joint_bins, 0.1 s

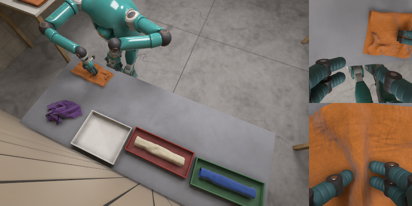R joints 106 36 -82 101 86 -81 0, 440 12 16, 0 0 -100, 4 100 0, 21, tips 0 -18 143, 12 19 145, -12 19 145. L joints 105 94 -64 120 -63 83 -38, 415 238 200, 0 -26 -96, -1 -96 26, 40, tips 0 29 145, 12 -28 147, -12 -28 147. Torso joints 410. Base. Camera 940 769 1116, -39 -15 -91, -42 91 2

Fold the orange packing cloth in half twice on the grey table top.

128 128 128 128 128 128 128 6 128 128 128 128 127 128 128 128 128 128 128 128 128 128 128 128 81 128 128 128 128 128 128 128 128 128 128 128 128 128
